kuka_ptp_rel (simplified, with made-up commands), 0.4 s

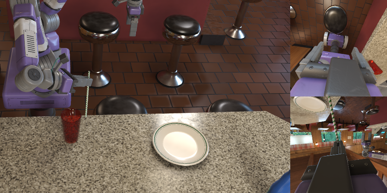R joints 61 -15 -25 112 54 95 48, 203 -440 309, 84 39 -37, -47 87 -14, 5. L joints -33 28 2 76 -17 88 37, 430 -1 273, 0 0 -100, 0 -100 0, 94. Torso joints 241. Camera 126 -1437 1129, 22 73 -65, 98 -17 14

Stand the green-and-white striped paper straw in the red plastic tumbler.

R: PTP_REL {A1 3.72, A2 -2.99, A3 -5.50, A4 2.78, A5 -1.26, A6 3.96, A7 4.71}
R: GRIP(7.2)
L: PTP_REL {A1 -0.01, A2 0.08, A3 0.00, A4 -0.09, A5 0.00, A6 0.03, A7 0.01}
